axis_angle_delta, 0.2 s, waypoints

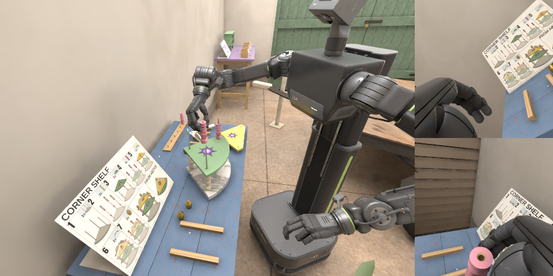R 566 6 357, -17 48 -86, 94 33 0, 19, tips 13 22 105, 20 53 106, 6 55 105, -8 35 48, -18 35 44. L 421 380 177, 49 -13 -86, -83 22 -50, 36, tips 13 -15 104, 20 -63 105, 5 -63 105, -9 -34 56, -18 -33 50. Base. Camera 728 619 729, -23 -80 -55, -95 30 -4

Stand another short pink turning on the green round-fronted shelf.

right position: -0.7 -0.4 -2.6; rotation: -0.99 -0.14 0.02 1.7; gripper: 0.5; thumb: 0.1 0.9 -0.2; index: -0.1 -0.6 -0.1; middle: -0.1 -0.4 -0.2; ring: 0.0 -0.1 0.1; little: 0.0 0.0 0.0
left position: -0.1 -0.1 0.1; rotation: 1.00 -0.06 0.02 0.1; gripper: 3.6; thumb: 0.0 0.0 0.0; index: 0.0 0.0 0.0; middle: 0.0 0.0 0.0; ring: 0.0 0.0 0.0; little: 0.0 0.0 0.0
base: 0.0 0.0 0.1
